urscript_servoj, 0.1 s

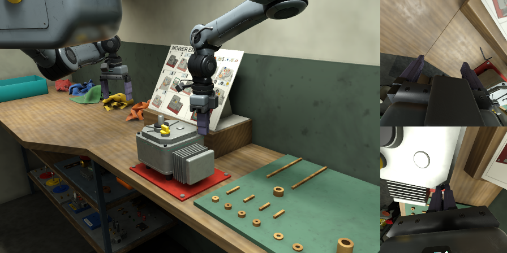R joints 76 36 -105 98 -68 -14 -114, 433 -183 145, -1 0 -100, 100 -9 -1, 9. L joints 41 -7 25 58 -79 -111 62, 590 229 193, 0 0 -100, 0 -100 0, 94. Torso joints 657. Base. Camera -512 -499 521, 88 34 -34, 34 -94 -4
servoj([1.3229, 0.6256, -1.8401, 1.7110, -1.1865, -0.2492, -1.9863]) # right
rq_move(231) # right
servoj([0.7093, -0.1172, 0.4393, 1.0148, -1.3739, -1.9433, 1.0844]) # left
rq_move(0) # left
set_torso([0.657])
set_base([0.000, 0.000, 0.0000])

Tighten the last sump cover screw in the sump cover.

servoj([1.2955, 0.6335, -1.8026, 1.7143, -1.2081, -0.2681, -1.7487]) # right
rq_move(190) # right
servoj([0.7096, -0.1162, 0.4376, 1.0137, -1.3737, -1.9419, 1.0851]) # left
set_base([0.000, 0.000, -0.0002])
